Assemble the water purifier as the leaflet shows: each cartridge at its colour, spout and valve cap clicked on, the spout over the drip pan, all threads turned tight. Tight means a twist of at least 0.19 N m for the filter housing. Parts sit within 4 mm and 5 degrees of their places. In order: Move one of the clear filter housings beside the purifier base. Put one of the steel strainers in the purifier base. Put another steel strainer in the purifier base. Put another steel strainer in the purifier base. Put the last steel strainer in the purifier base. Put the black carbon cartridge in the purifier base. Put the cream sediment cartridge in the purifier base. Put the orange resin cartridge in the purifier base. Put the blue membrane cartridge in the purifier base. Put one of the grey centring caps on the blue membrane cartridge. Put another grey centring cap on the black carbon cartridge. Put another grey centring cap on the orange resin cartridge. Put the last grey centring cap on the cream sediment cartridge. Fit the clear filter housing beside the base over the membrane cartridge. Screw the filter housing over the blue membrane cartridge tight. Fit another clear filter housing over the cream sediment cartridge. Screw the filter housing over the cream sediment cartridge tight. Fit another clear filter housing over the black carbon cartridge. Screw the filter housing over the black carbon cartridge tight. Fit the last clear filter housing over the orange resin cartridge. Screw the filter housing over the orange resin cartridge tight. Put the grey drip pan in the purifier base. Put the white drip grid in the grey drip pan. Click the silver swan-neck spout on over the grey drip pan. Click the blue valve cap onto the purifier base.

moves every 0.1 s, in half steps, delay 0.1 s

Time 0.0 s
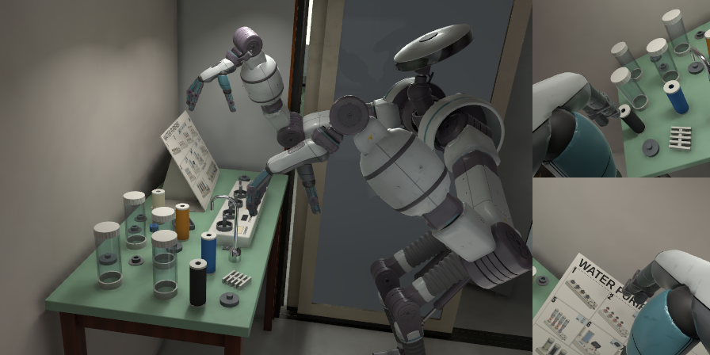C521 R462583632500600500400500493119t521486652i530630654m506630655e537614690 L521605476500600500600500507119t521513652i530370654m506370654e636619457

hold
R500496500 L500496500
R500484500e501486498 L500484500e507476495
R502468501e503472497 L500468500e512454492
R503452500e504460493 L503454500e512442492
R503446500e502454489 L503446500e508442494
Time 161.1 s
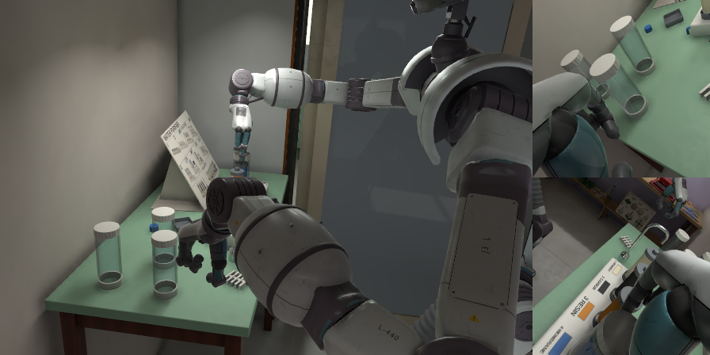C521 R491619616500600501517501401039t521517653i521599655m509555593e592569649 L478635446500600499574500433018t524469633i525414636m509446593e563600337

R498498499501480496500
hold
R503500500
hold
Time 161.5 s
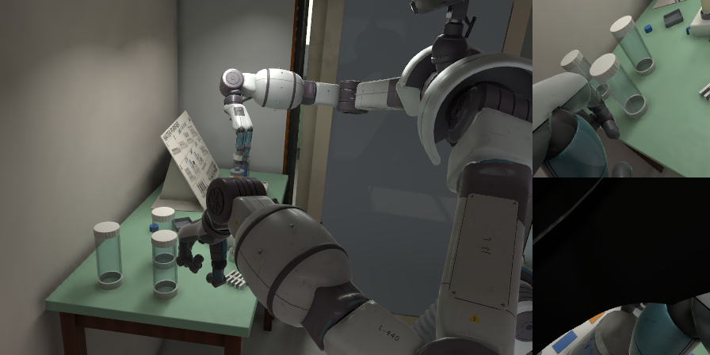C521 R491619616501600501525501403039t521517653i521599655m509555593e588570648 L478634446500600500574500433018t524469633i525414636m509446593e563600337

Rt500501500i500499500
R498502499500502500500t500504500i500496500
R500502500500506500500t500508500i500495500
R502500501500514500500t500499500i500495500
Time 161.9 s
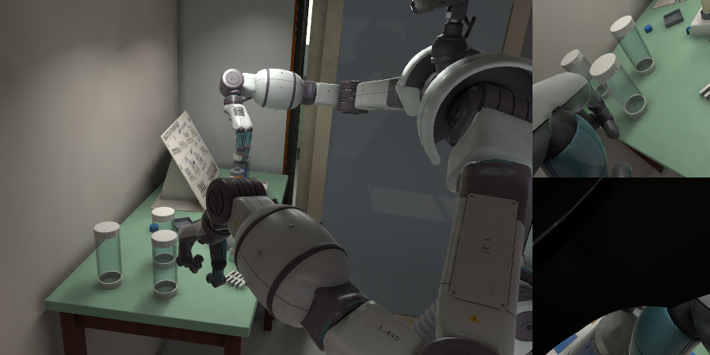C521 R491619616501600501523501403036t521519653i521596655m509555593e589570648 L478635445500600500574500433018t524469633i525414636m509446593e563600337

R500500500500522500500t500502500i500498500
R500500500500550500500t502513498i502487498m500500498e549484517
R500500500500584500500t503525496i503477496m500499496
R502500501500604503500t504531494i504472494
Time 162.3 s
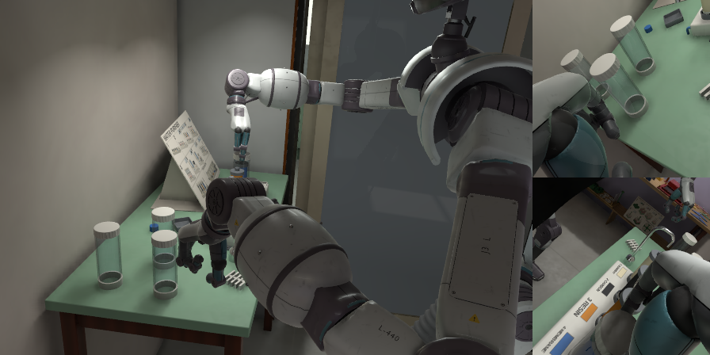C521 R491619616503600502489502401033t521520653i522594654m509555591e598567651 L477635445500600500574500433018t524469633i525414636m509446593e563600337

R503498503500608503500t503529494m500500496
R503498503499598504500t503531493i504471493m500500496
R503498500499588504500t504530493m500500496
R503498500500582503500m500500496
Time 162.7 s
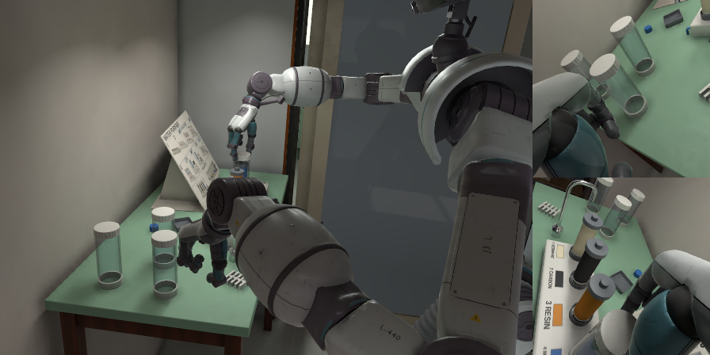C521 R491619617503600500427502431032t520522653i522594654m509554586e616560655 L478635445500600500574500433018t524469633i525414636m509446593e563600337

R501498498500576503500
R501498498500572503500m500500496
R503498500500570503500
R501498498500570503500m500500496
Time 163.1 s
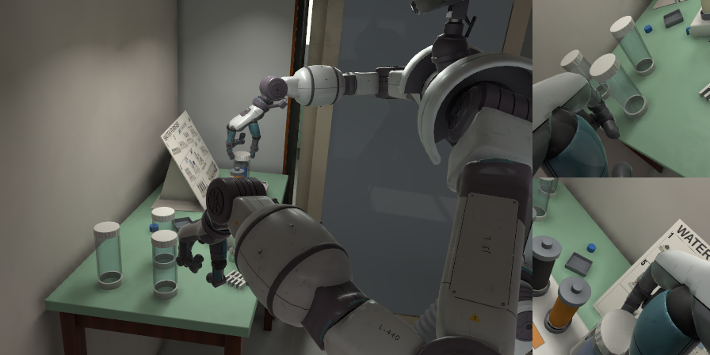C521 R491619617502600499403502477032t521522653i521594654m509554582e624555656 L478635446500600500574500433018t524469633i525414636m509446593e563600337

R501498498502570501500
R501498498502570501500
R501498498502576501500m500502499
R501498498502584501500
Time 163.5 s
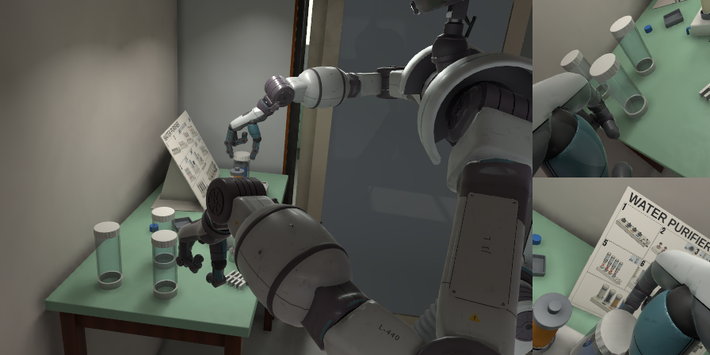C521 R491619617501600498404501528032t520522653i522594654m509555579e623557656 L478635446500600500574500433018t524469633i525414636m509446593e563600337

R500498500501594498500e436544491
R500498500501602498500
R500498500504608498500t507529494
R502498501504612498500t511529494e385570468
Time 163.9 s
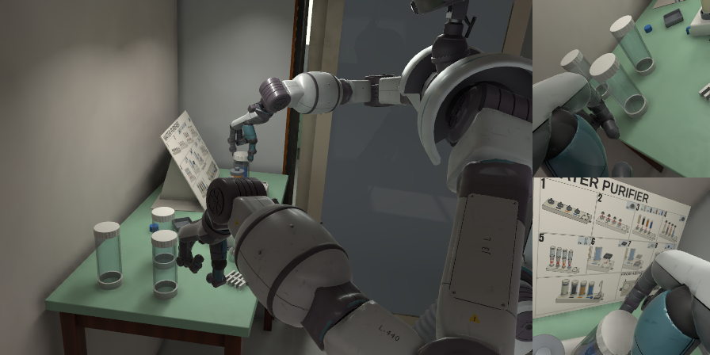C521 R490619616498600497443501582031t508523652i526593655m509556578e608567653 L478635445500600500574500433018t524469633i525414636m509446593e563600337

R502500501500470500500t521529495
Rt526529495
Rt527531495i502473494
Rt515532493i503473494
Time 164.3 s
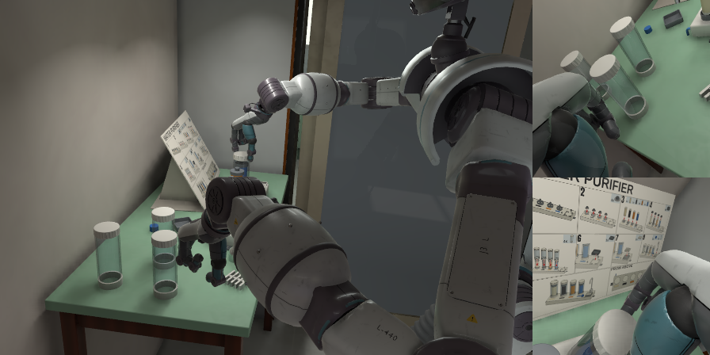C521 R492619618499600497432501574032t521522653i521593655m509556579e613564654 L479634446500600500574500433018t524469633i525414636m509446593e563600337

Rt509530493
R489500491501510498500t508528494i503473494
R486498488503524497500t503527494i504473494
R483496485503530497500
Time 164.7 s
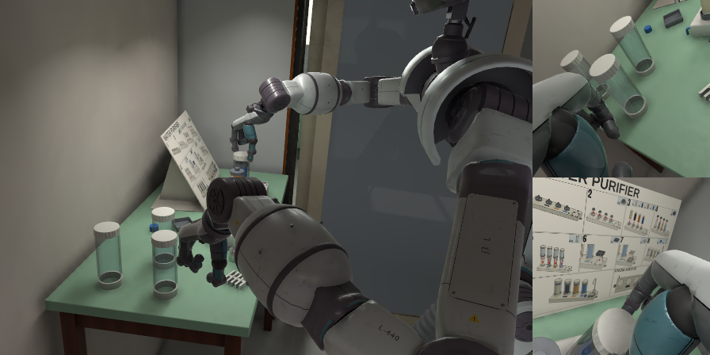C521 R492619617500600498438501578032t516523653i521593655m509556579e610566654 L478634446500600500574500433018t524469633i525414636m509446593e563601337

R485496487501520498500i504473494
Rt510526495i504474494
R489496491500502500500t512525496
hold
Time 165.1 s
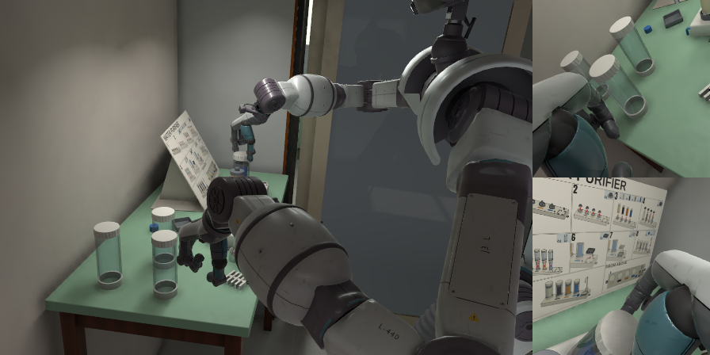C521 R491619617500600499445501583032t511523652i521593655m509556579e606568653 L478634446500600500574500433018t524469633i525414636m509446593e563601337

hold
hold
R491496489500524500500
R491496489500544500500
R489496491500536500500
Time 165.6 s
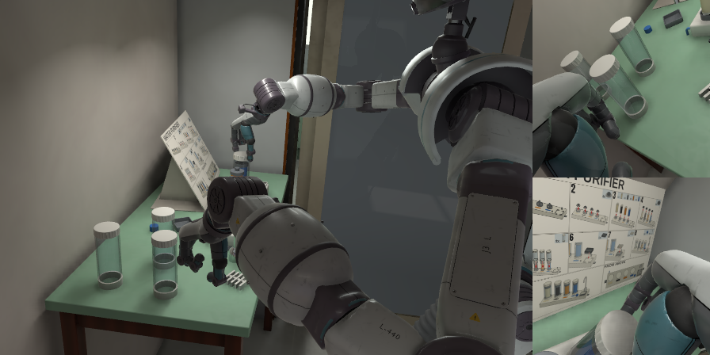C521 R491619617500600499453501588031t507523652i523593655m509556579e602571651 L478634446500600499574500433018t524469633i525414636m509446593e563601337

hold
Rt519523498i502476495
Rt519522498i502477495
Rt514516499i501483497
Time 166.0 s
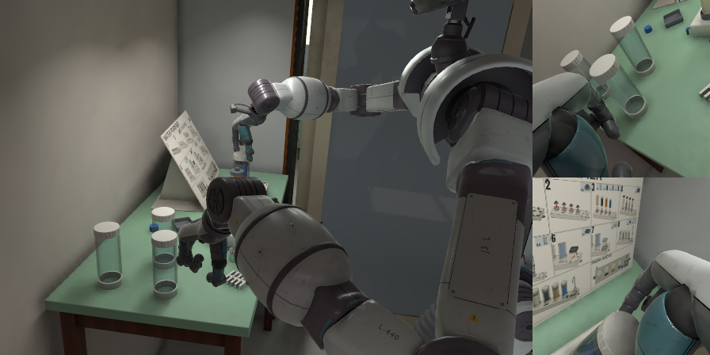C521 R490619617499600499462500592030t503524651i524592655m509556579e600572651 L478634446500600500574500433018t524469633i525414636m509446593e563601337

R492498491t505505500i500494499
R491500492t500499500i499500500
Ri500501500
Rt502499500
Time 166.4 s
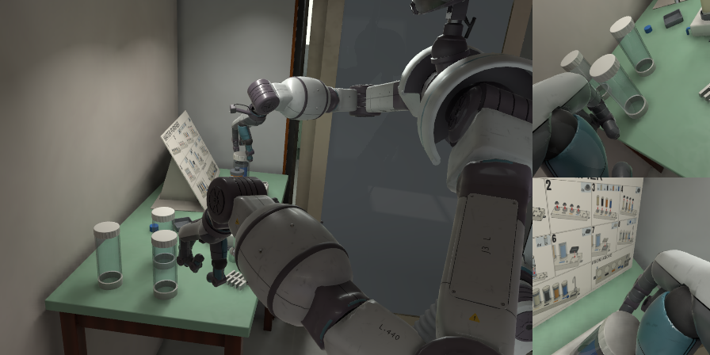C521 R490619616499600499462500593033t501522650i523594655m509556579e599573650 L478634446500600500574500433018t524469633i525414636m509446593e563601337

R495500496t502499500i501500500
R498498499500500500500t501497500i500501500
Rt507492501i500506500m500499504
R500496500t512490502i499510500m500498509
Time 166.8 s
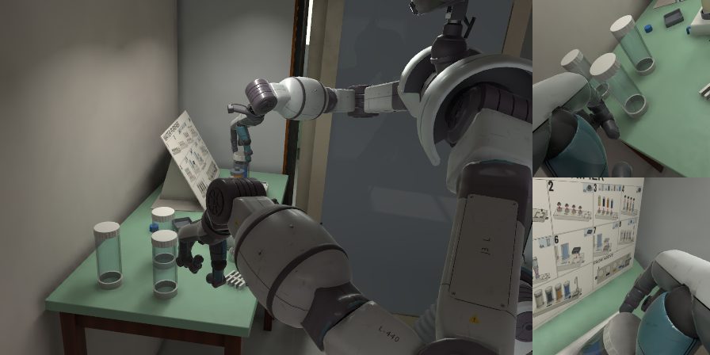C521 R489619616499600499463501593036t503520650i523596655m509556579e598573650 L478635445500600500574500433018t524469633i525414636m509446593e563601337

R500484500t514490502i499511500m500498509
R500472500500492500500t511494502i499507500m500499509
R500476500500454500500t507497501i499502500e545458518
R500488500500414500500m500500504
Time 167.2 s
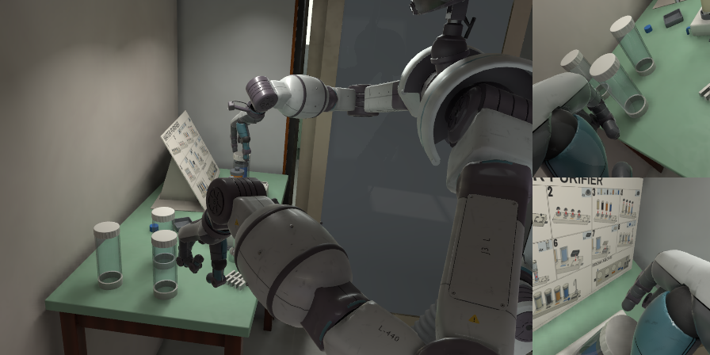C521 R489616615499600499458501591051t518509653i522608655m509554590e601570651 L478635445500600500574500433018t524469633i525414636m509446593e563600337

R503494503499394502500t502500500
R504496501496396502500
R497486492497424503500
R487474475497458503500
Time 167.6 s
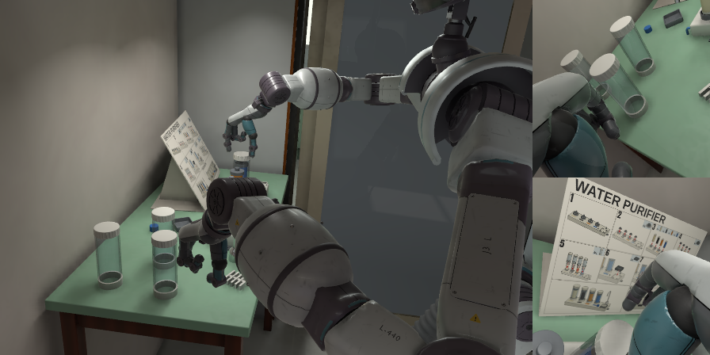C521 R489614615502600500410502543051t521509653i522607655m509554592e617559655 L478634446500600500574500433018t524469633i525414636m509446593e563600337

R474476445499470502500
R464484420497466500500
R457492404497462500500e434530487
R455494402499460502500
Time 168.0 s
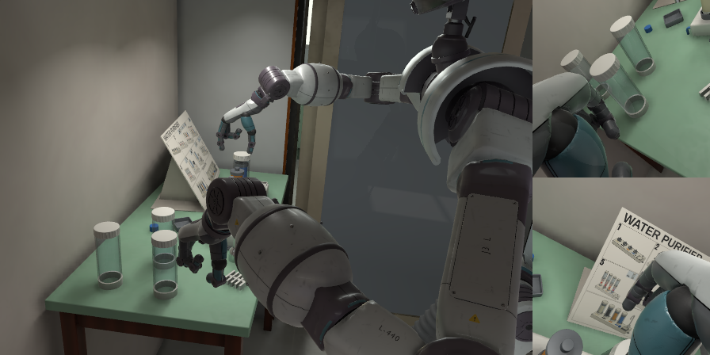C521 R484610603501600499402501519051t521509653i522607655m509554592e608564654 L478635445500600500574500433018t524469633i525414636m509446593e563600337

R454498401500460500500
R457504401500460500500
R454502401499460502500
R455504402499460502500e422528471
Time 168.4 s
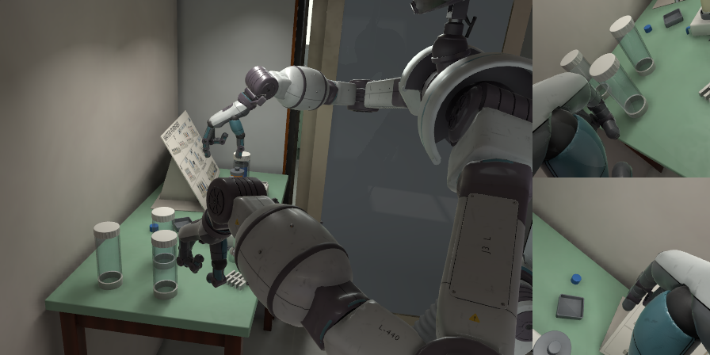C521 R474610582501600500401501490051t521509653i522607655m509554592e592571649 L478635446500600499574500433018t524469633i525414636m509446593e563600337

R457504401500460500500e418524466
R457504401500460500500e417524461
R455502399499460502500
R455508402499462502500
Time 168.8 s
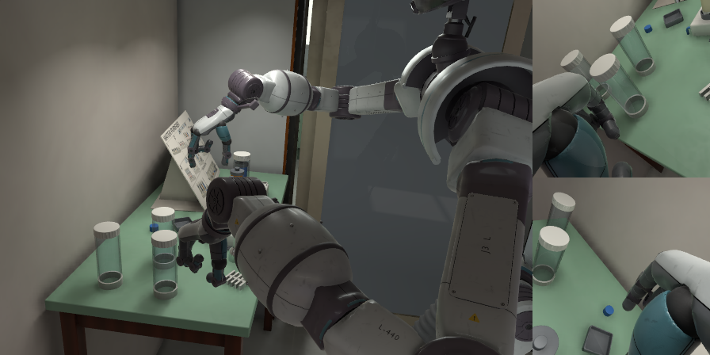C521 R465611562501600500407501462051t521509653i522607655m509554592e575577641 L478634446500600499574500433018t524469633i525414636m509446593e563600337

R455504402499462502500
R455506402500460500500
R457508401500460500500
R457510401499460502500e419510437
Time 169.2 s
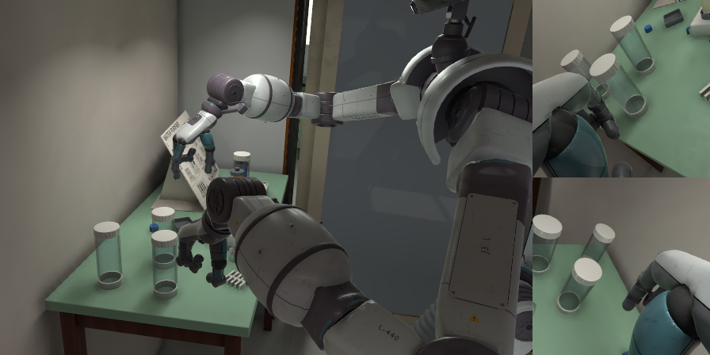C521 R456612541501600501422501437051t521509653i522607655m509554592e557581629 L478635446500600499574500433018t524469633i525414636m509446593e563600337

R457512401499460502500
R457514404499460502500
R460520409499462502500
R465528419500466500500
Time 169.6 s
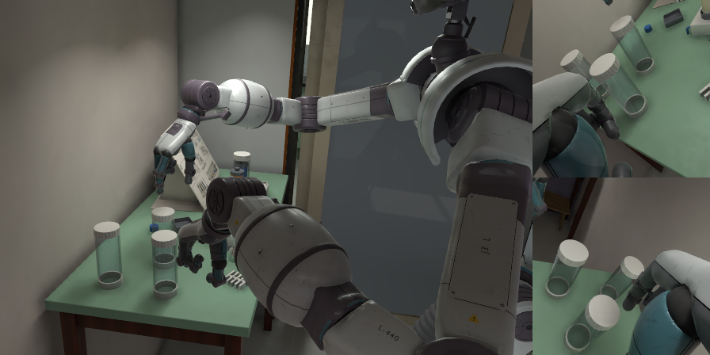C521 R447615521501600500443501418051t521509653i522607655m509554592e541583614 L478635446500600499574500433018t524469633i525414636m509446593e563600337

R475534444500478500500
R487536473500490503500
R497528495
R502512501499500502500
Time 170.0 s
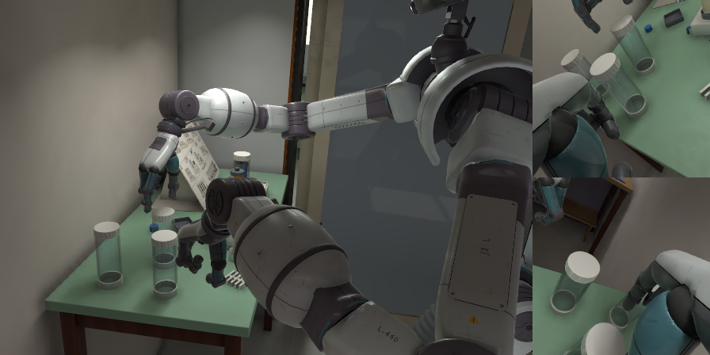C521 R443622511501600501455501411051t521509653i522607655m509554592e537586606 L478635445500600500574500433018t524469633i525414636m509446593e563601337

hold
R500502500
Rt500501500
R503512503500498500500t500505500i500496500
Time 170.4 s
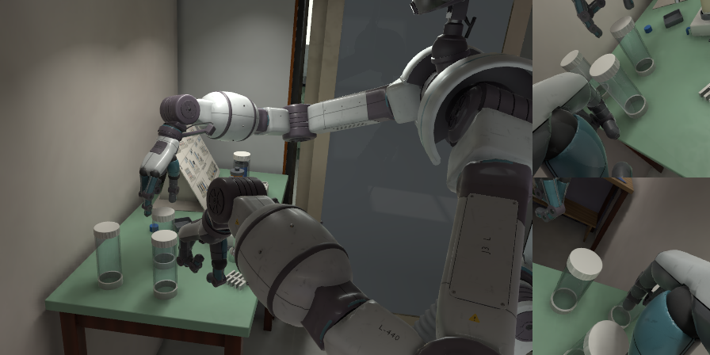C521 R443623511500600500455500411051t521509653i522607655m509554592e537587606 L478635446500600500574500433018t524469633i525414636m509446593e563600337

R508526507t500508500i500493500e510506506
R508532507500498500500t500511500i500490500e510508506
R503524503t500511500i500489500
R501518498t500501500i500498500
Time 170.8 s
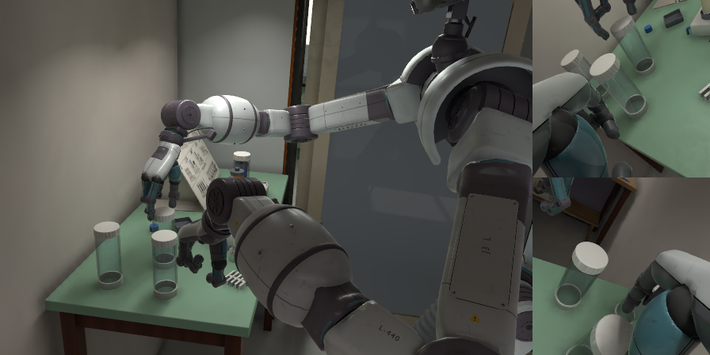C521 R444627512500600500456500410038t521518653i522599655m509554592e538588607 L478635446500600500574500433018t524469633i525414636m509446593e563600337

Rt501509499i501490499m500500498
R501504498t502521497i503480497m500500496
R500502500t503529494i504472494
Rt502528494m500500496
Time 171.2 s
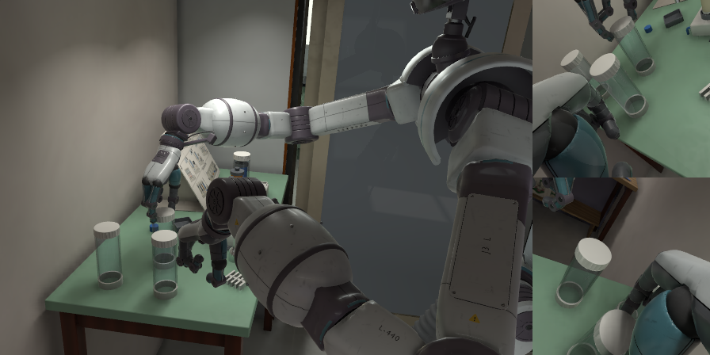C521 R444629512500600500456500410033t521521653i522594655m509554590e539589607 L478635445500600500574500433018t524469633i525414636m509446593e563600337

R500502500t503529494i504472494m500500496
Rt502527494i503473494m500500496
Rt502525495i503475495m500500496
Rt502524496i503477496m500500496
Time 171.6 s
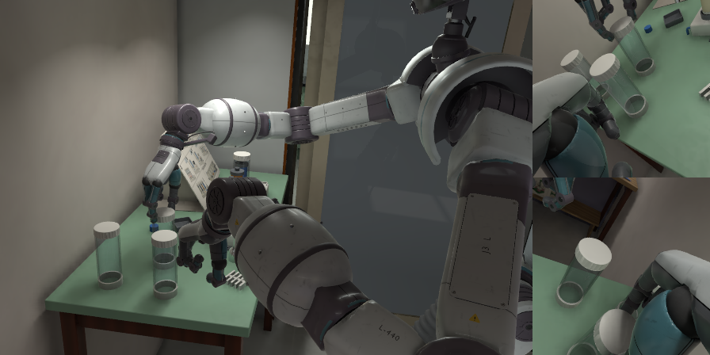C521 R444629512500600500456500410032t521522653i521594655m509554585e539589607 L478635446500600500574500433018t524469633i525414636m509446593e563600337

R500500500t502522496i503478496m500500496
R500484500t502521496i503480496
R500462500t502519497i503481497m500501498
R502430504500496500500i502482497m500501498
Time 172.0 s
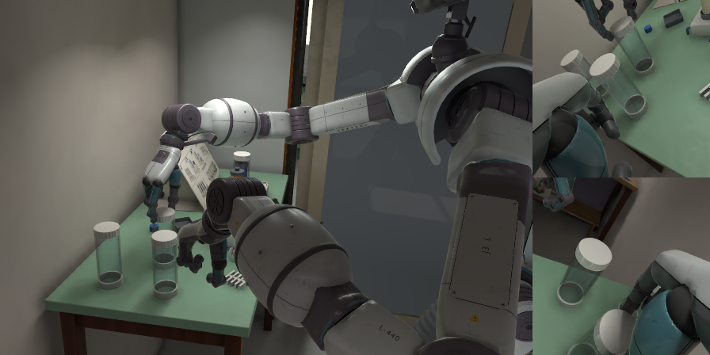C521 R444627512500600500456500410032t521522653i522594655m509554580e538588607 L478635446500600500574500433018t524469633i525414636m509446593e563600337

R508406507500494500500t501518497m500502498
R515396516500492500500e491450516
R524398524500490500500e499450523
R532406536498488499500e508456531
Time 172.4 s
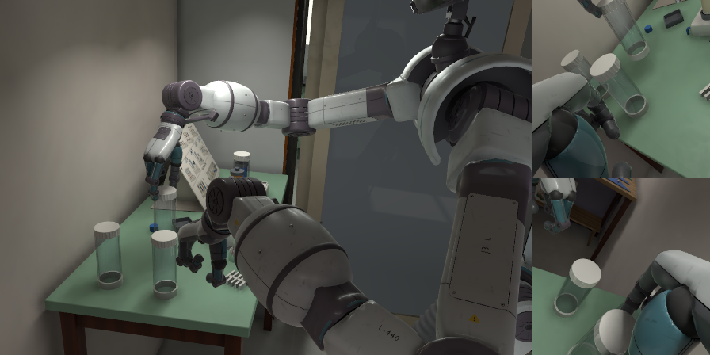C521 R446609514500600500460500408033t521522653i521594655m509556578e537579610 L478635445500600500574500433018t524469633i525414636m509446593e563600337

R543416545498488499500
R553430555500490497500
R561438564501490498500
R567452569501490498500
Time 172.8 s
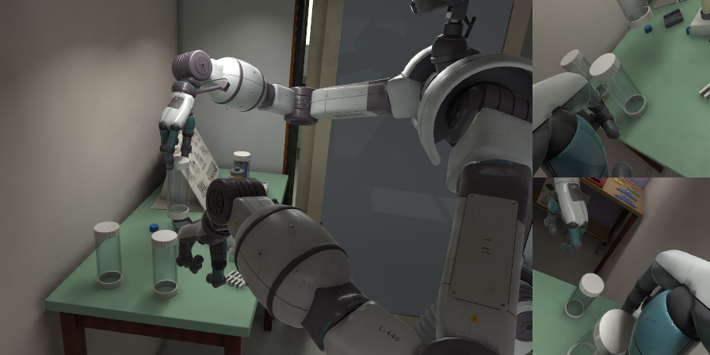C521 R455592524500600500468500405033t521522653i521594655m509556578e543573620 L478635446500600500574500433018t524469633i525414636m509446593e563600337

R570460572500488497500
R571468573500488497500e562482557
R570472575500488497500
R570480572500490497500
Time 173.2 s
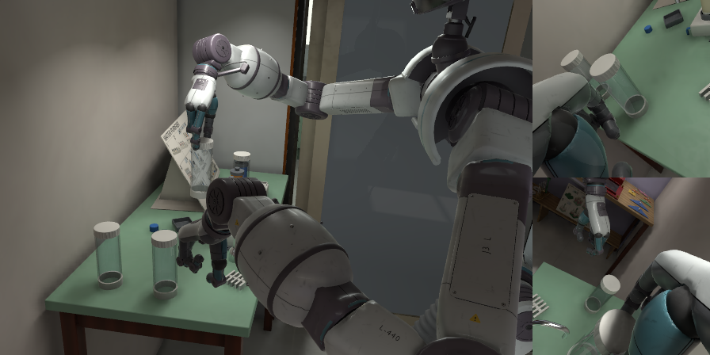C521 R470584538499600500476500403033t521522653i521594655m509556578e555569631 L478635446500600500574500433018t524469633i525414636m509446593e563600337

R564494567500490497500
R546512548
R524528527500496497500
R508526509
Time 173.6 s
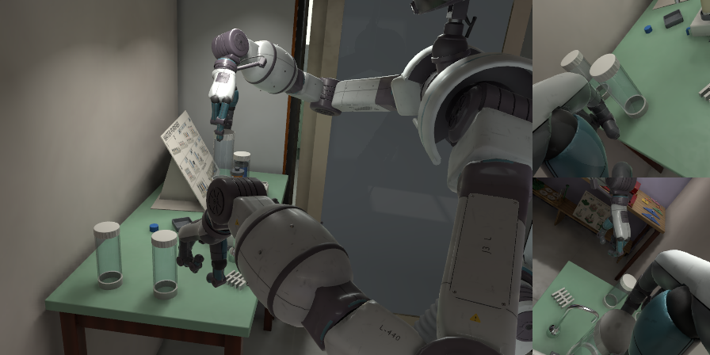C521 R481584550499600500481500402033t521522653i521594655m509556578e566570638 L478634446500600500574500433018t524469633i525414636m509446593e563600337

hold
hold
hold
hold
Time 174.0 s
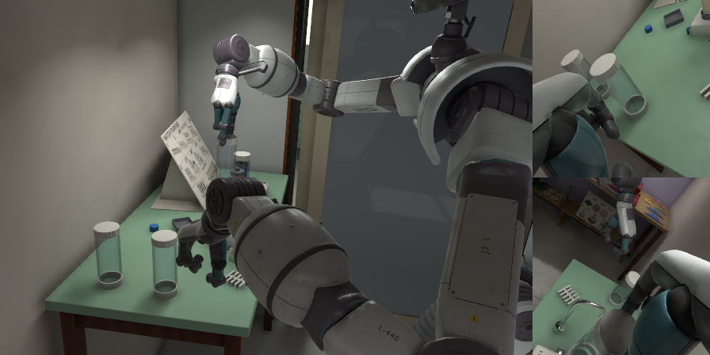C521 R481586551500600500481500402033t521522653i521594655m509556578e567570638 L478635445500600500574500433018t524469633i525414636m509446593e563600337

hold
R499504502t501521496i503480496
R497510503500500497500t501529494i504472494m500500501
R500516503t502530493i505470493
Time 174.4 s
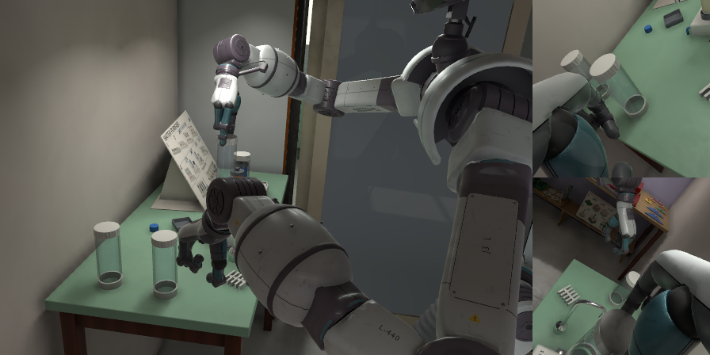C521 R482587551500600500481500402033t521522653i521594655m509556578e567571638 L478635446500600500574500433018t524469633i525414636m509446593e563600337

R500520500498498499500t502531493
R500530500500484500500
R500544500500470500500
R498566499500462500500e485524484
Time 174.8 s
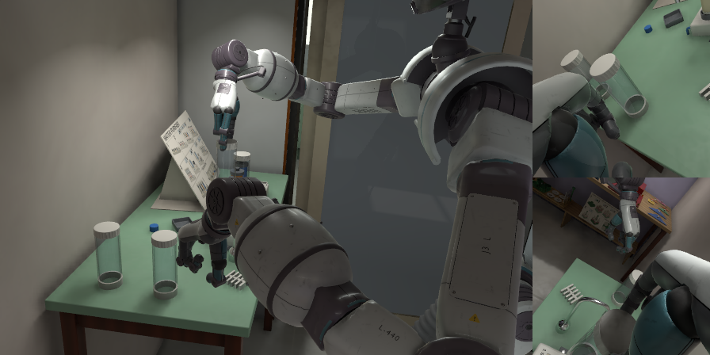C521 R482592551501600500489500401033t520522653i523594655m509556579e566574637 L478634446500600500574500433018t524469633i525414636m509446593e563600337

R498582499500462500500e486528482
R500582500500462500500e483530480
R502572501501462498500e480528477
R501554498500460500500
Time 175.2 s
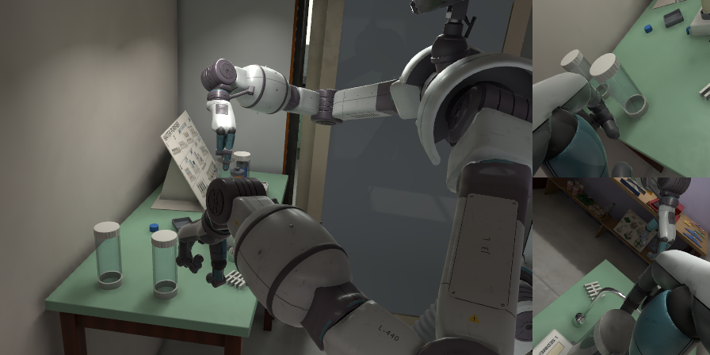C521 R482608551501600499516499401033t520522653i523594655m509556579e563580633 L478635446500600500574500433018t524469633i525414636m509446593e563600337

R500538497502460501500
R500526497503462500500
R498516499501472498500t504531493m500500499
R500508500501520498500
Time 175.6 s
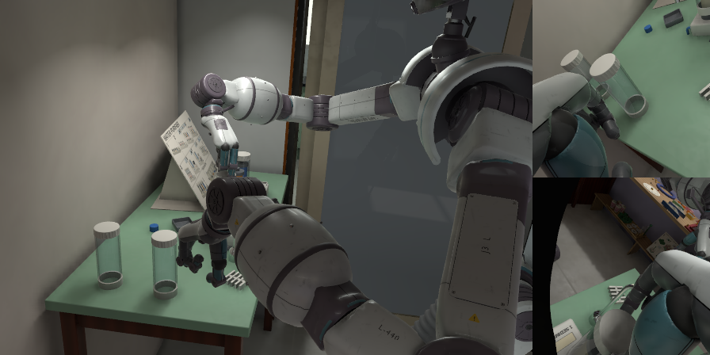C521 R482616551501600500543499409033t520522653i523594655m509556579e557583628 L478635445500600500574500433018t524469633i525414636m509446593e563600337

R502504501503572500500e564498543
R503502505502602501500
R502502504499608502500
R503502503499604502500
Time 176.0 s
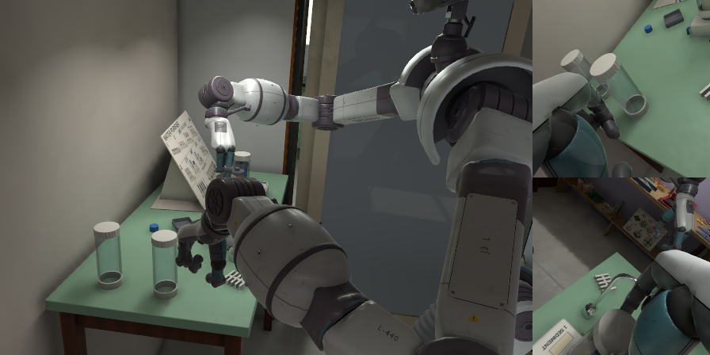C521 R481617551502600501495501400033t520522653i523594655m509556578e571582637 L478634446500600500574500433018t524469633i525414636m509446593e563600337

R503502503499596502500
R503502503499590504500
R504502501499586504500
R503502500500586503500
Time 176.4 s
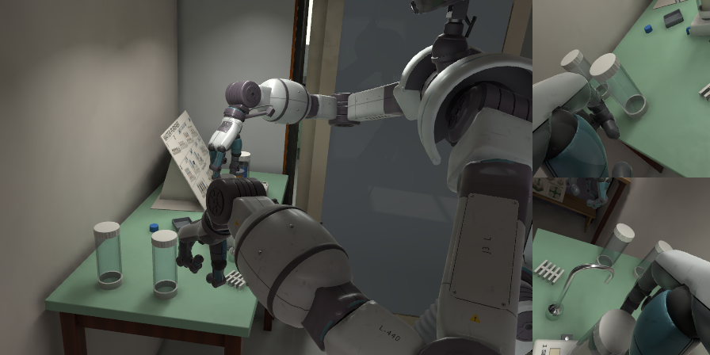C521 R482617552501600499434500425033t520522653i523594655m509556578e584580643 L478635445500600500574500433018t524469633i525414636m509446593e563600337

R503502500500586500500
R503502500500586500500t506531493i503470493
R504502498502590501500
R504502498502598501500
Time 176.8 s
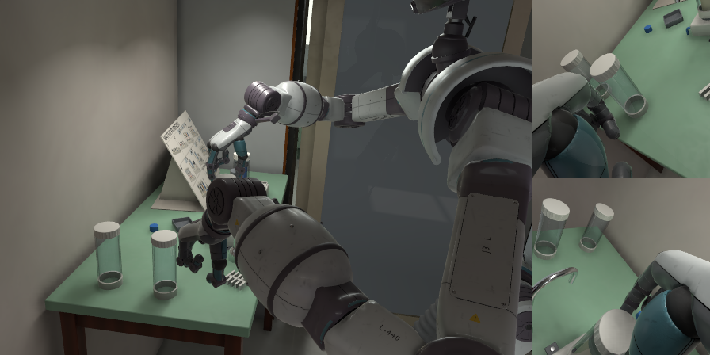C521 R482617552501600498403501476033t521522653i522594655m509556578e583584642 L478635445500600500574500433018t524469633i525414636m509446593e563600337

R503502497502604501500
R503502497503606500500
R503500497503590500500
R501500496503550500500
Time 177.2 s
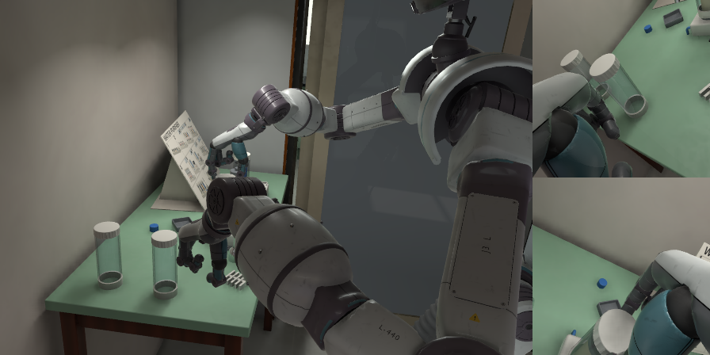C521 R482617552499600498411500546033t523522653i521594655m509556578e570595630 L478635446500600499574500433018t524469633i525414636m509446593e563600337

hold
R501500498503502500500
hold
hold
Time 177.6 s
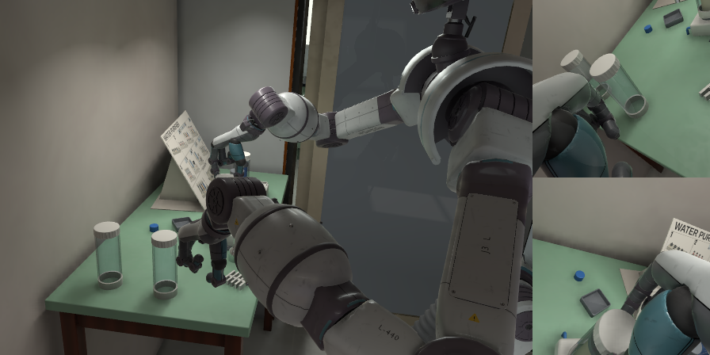C521 R483617552499600499418500558033t523522653i521594655m509556578e567596628 L478634446500600500574500433018t524469633i525414636m509446593e563600337

R500502497500504500500t501518497i502483497
R500502497500506500500t500502500i500498500
R498502499500502500500t500499500i500501500
R500502500500490500500t501499500
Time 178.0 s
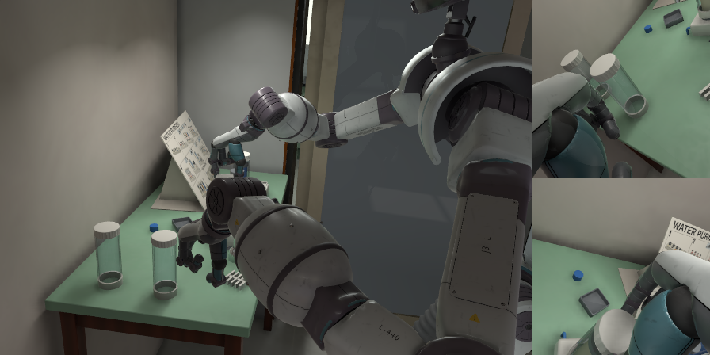C521 R483617551499600499420500560034t521521653i521596655m509556578e567597627 L478635446500600500574500433018t524469633i525414636m509446593e563600337

R500502500500452500500t501499500i501500500
R499502502500416500500t501499500i501500500e571452565
R499498504500398500500t500496500i500502500
R500496503497396500500t500496500i500503500
